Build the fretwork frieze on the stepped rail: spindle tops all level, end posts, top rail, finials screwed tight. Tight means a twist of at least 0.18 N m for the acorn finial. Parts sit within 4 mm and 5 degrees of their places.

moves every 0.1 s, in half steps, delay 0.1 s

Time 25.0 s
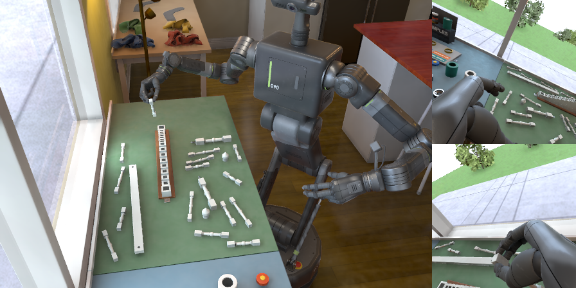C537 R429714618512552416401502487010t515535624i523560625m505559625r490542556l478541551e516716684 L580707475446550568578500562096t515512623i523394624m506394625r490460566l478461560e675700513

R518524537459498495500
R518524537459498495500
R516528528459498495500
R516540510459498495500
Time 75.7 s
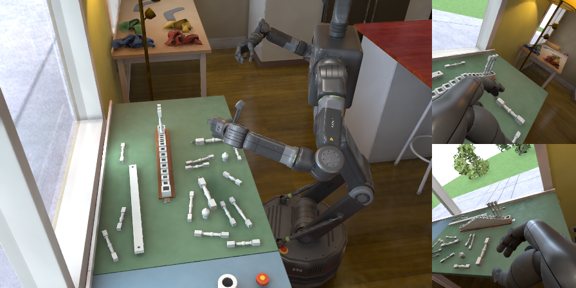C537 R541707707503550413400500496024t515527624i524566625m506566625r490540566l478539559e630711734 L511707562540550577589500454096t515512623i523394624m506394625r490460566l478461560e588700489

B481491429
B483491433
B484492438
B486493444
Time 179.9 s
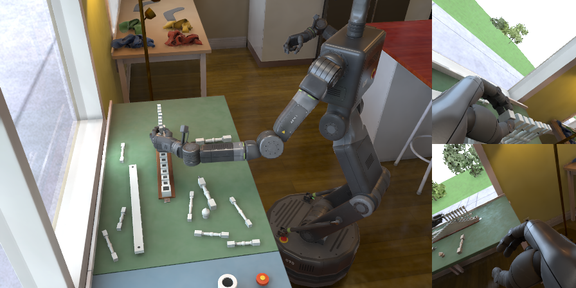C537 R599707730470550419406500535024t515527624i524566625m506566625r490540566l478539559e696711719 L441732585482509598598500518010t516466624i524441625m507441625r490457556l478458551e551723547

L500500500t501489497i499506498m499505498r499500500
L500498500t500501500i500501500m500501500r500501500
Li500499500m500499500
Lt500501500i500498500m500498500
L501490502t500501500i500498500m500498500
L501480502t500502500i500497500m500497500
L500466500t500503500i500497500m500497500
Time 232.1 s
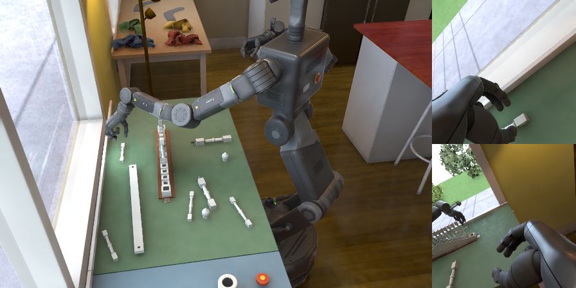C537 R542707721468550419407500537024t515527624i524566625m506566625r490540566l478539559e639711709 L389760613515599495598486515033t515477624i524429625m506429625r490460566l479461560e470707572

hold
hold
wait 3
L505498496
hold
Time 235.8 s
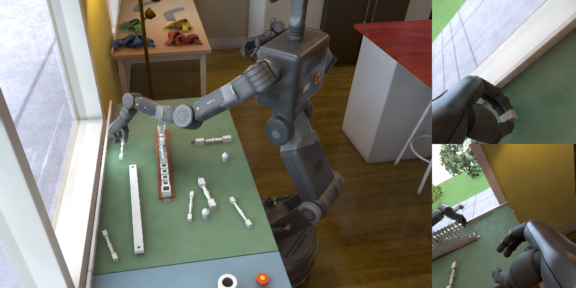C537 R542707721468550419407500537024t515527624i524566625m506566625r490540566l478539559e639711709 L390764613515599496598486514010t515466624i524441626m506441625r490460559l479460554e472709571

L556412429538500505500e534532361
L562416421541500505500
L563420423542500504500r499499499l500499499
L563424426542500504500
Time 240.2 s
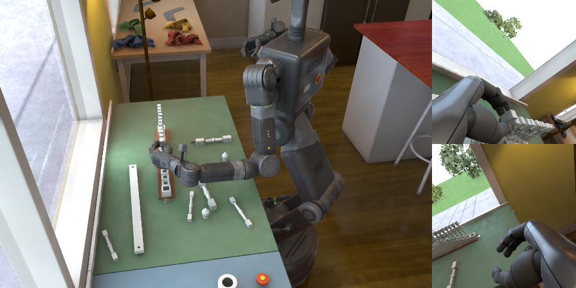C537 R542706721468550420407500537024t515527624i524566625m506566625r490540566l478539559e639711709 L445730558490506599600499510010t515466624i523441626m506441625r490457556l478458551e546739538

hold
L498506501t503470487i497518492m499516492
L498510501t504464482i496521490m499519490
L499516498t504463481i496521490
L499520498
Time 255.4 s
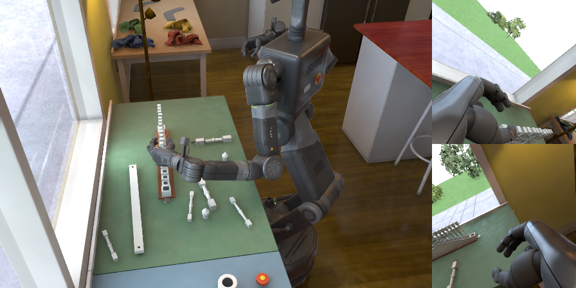C537 R542706721468550419407500537024t515527624i524566625m506566625r490540566l478539559e639711709 L446720546487514598599499513029t515475624i524432626m506431625r490460566l478461559e546735527

L450526435459488492500
L453526438459488492500
L452524441459488492500
L452524441459486492500
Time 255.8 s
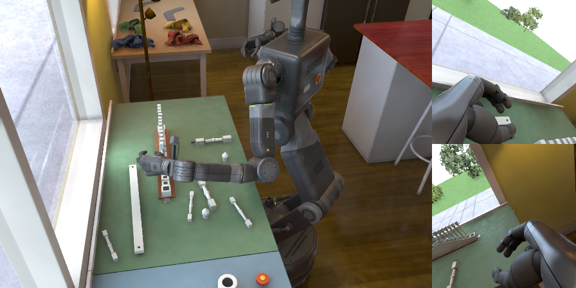C537 R542706721468550420407500537024t515527624i524566625m506566625r490540566l478539559e639711709 L437725533482539590598498520024t515473624i524433626m506434625r490460566l478461559e541729517

L452524443459486492500
L454524445459488492500
L454524445459488492500
L455524444459488492500
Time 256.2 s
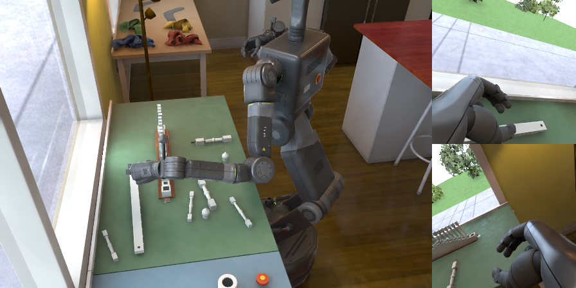C537 R542706721468550420407500537024t515527624i524566625m506566625r490540566l478539559e639711709 L428731521478561576596499529024t515473624i524433626m506434625r490460566l478461559e535723510

L454524445459488492500
L454524445459488492500
L454526445459488492500
L454526445459488492500
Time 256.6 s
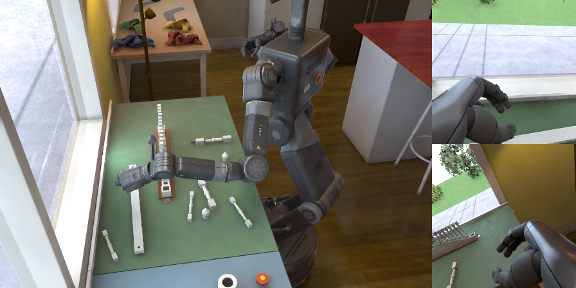C537 R542706721468550420407500537024t515527624i524566625m506566625r490540566l478539559e639711709 L420736509477579556594503535024t515473624i524433626m506434625r490460566l478461559e529718504

L452526446459488492500
L451526445459486495500
L451528445459488495500
L449528443459488492500
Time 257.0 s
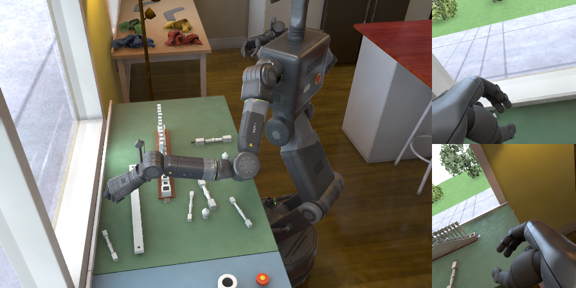C537 R542706721468550420407500537024t515527624i524566625m506566625r490540566l478539559e639711709 L411742498478592532591508541024t515473624i524433626m506434625r490460566l478461559e521713502

L449530443459488492500
L449532443459486492500
L460546455461488494500
L470560471464488494500
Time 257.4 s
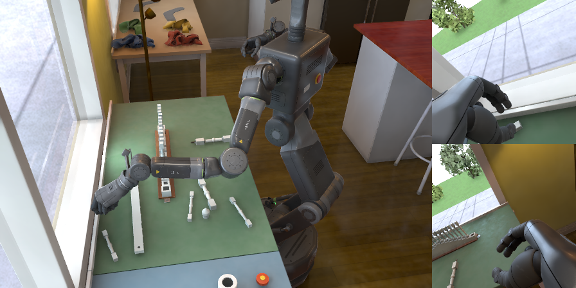C537 R542706721468550420407500537024t515527624i524566625m506566625r490540566l478539559e639711709 L402748485481598506588514545024t515473624i524433626m506434625r490460566l478461559e511709502

L484564487471492496500
L493550498479494497500
L500526503
L500510503
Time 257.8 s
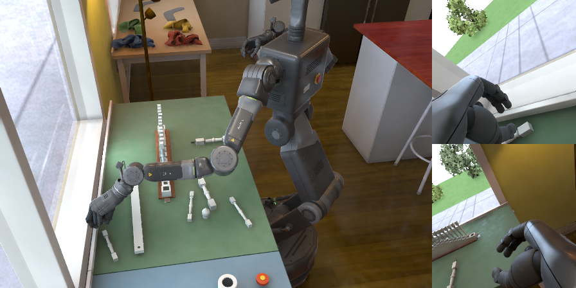C537 R542706721468550420407500537024t515527624i524566625m506566625r490540566l478539559e639711709 L398759480484598486586520547024t515473624i524433626m506434625r490460566l478461559e505710507

hold
hold
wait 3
L503498503
hold
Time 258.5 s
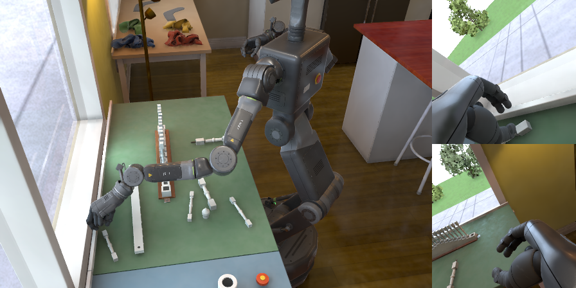C537 R542706721468550420407500537024t515527624i524566625m506566625r490540566l478539559e639711709 L398760480485598484586521547024t515473624i524433626m506434625r490460566l478461559e505711507

L503498503
hold
hold
L501506502
L503514503
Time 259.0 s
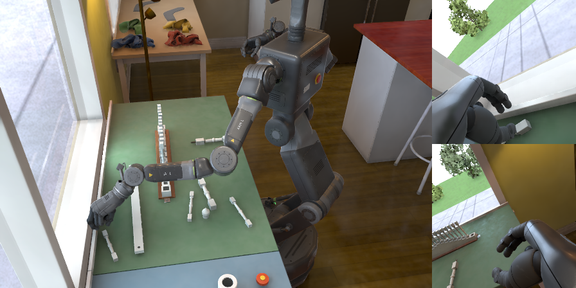C537 R542706721468550420407500537024t515527624i524566625m506566625r490540566l478539559e639711709 L399760480485598484586521547024t515473624i524433626m506434625r490460566l478461559e505711507

L505528506
L505534506
L505536506
L503532503
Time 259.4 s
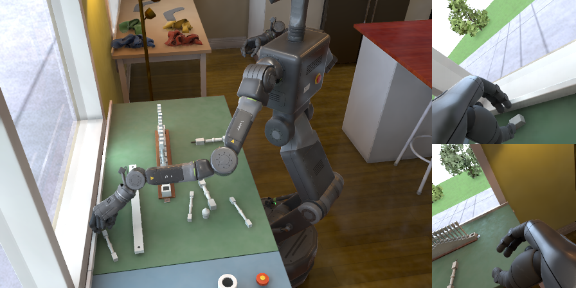C537 R542706721468550420407500537024t515527624i524566625m506566625r490540566l478539559e639711709 L400766481485598484586521547024t515473624i524433626m506434625r490460566l478461559e506713509

L500526503
L500520503
L500510503
L501504502
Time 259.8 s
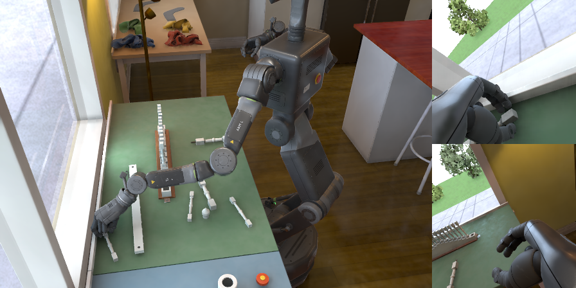C537 R542706721468550420407500537024t515527624i524566625m506566625r490540566l478539559e639711709 L400771481485598484586521547024t515473624i524434626m506434625r490460566l478461559e505715511

hold
Lt500498500i500504500m500503500
L498500501t500496500i500507500m500505500
Lt500496500i500507499m500505500
Lt500496500i500507499m500505500
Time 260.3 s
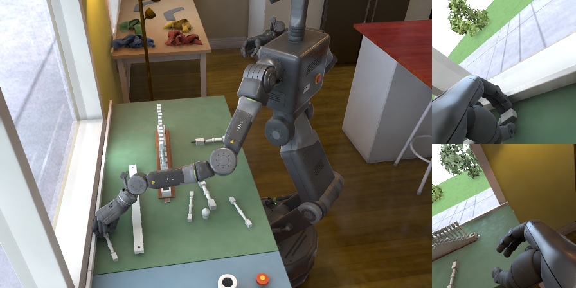C537 R542706721468550420407500537024t515527624i524566625m506566625r490540566l478539559e639711709 L400771481485598484586521547019t515471624i524437626m506436625r490460566l478461559e505715511

Lt500496500i500506500m500505500
Lt500501500i499500500m500505500
Lt501494499i499502499m500502499
Lt502485495i499506497m499505496r500500497l501500498
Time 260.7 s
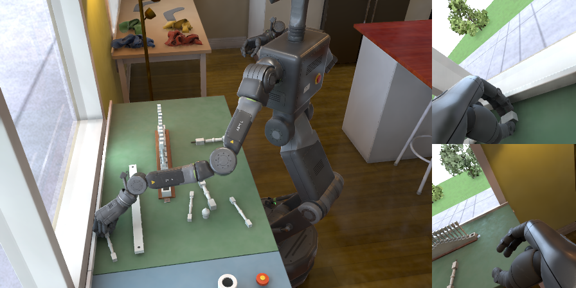C537 R542706721468550420407500537024t515527624i524566625m506566625r490540566l478539559e639711709 L400771481485598484586521547013t515470625i524442626m507441626r490460566l478461559e505715511

Lt502477492i498510496m499508495
Lt502478492i498510496m499509496r500500497l501499497
L498496501i498511496m500510496r500500497
L498484501r500500497l501500498
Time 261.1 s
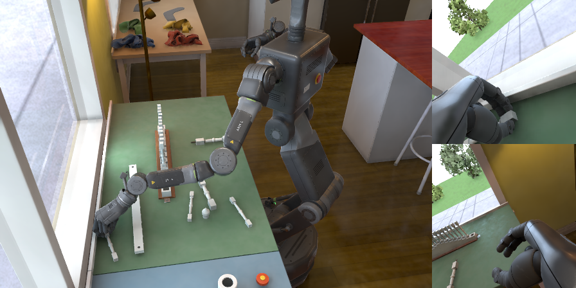C537 R542706721468550420407500537024t515527624i524566625m506566625r490540566l478539559e639711709 L400771481485598484586521547010t515467624i523442625m506441625r490460563l479461557e505715511

L498468501r500500497l500500498
L504440507504500502500r500500497l500500498
L511420517511502504500
L528422534522504508500r500499497l500499498
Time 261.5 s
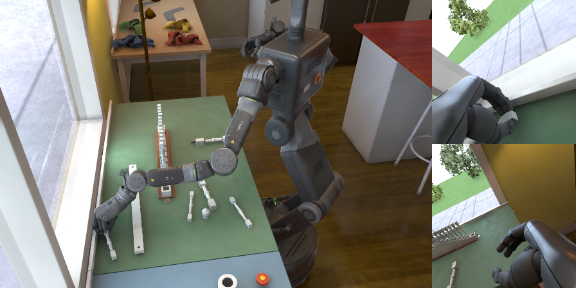C537 R542706721468550420407500537024t515527624i524566625m506566625r490540566l478539559e639711709 L400766482485598485586521547010t515467624i524443625m507441625r490460560l479460554e506714509

L541438549533506511500
L552454558539508512500
L550456560542508512500r499499499l500499499e568510484
L549460558542508512500
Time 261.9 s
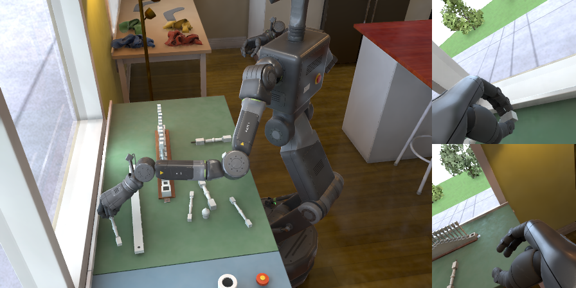C537 R542706721468550420407500537024t515527624i524566625m506566625r490540566l478539559e639711709 L406754490478597503586518548010t515467624i524443625m507441625r491459557l479459552e517714504

L548460557543508514500
L548464557540508513500r500498499l500500499
L545464556540508513500
L546464558542508512500
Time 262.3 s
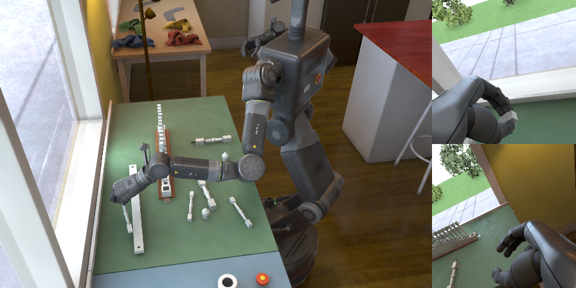C537 R542706721468550420407500537024t515527624i524566625m506566625r490540566l478539559e639711709 L415746501471591529587513547010t515467624i524443625m507441625r490458556l478458551e528717504

L545464556542508512500
L545466556542508512500
L545466556540508513500
L545466556541508515500
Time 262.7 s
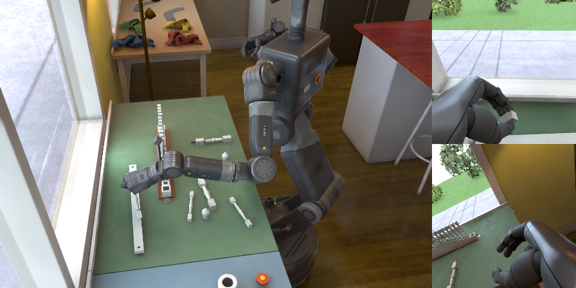C537 R542706721468550420407500537024t515527624i524566625m506566625r490540566l478539559e639711709 L424739513465577553588508546010t515467624i524443625m507441625r490457556l478458551e538721507

L545466556540508513500
L545466556542508512500
L543468558542508512500
L545468559543508514500
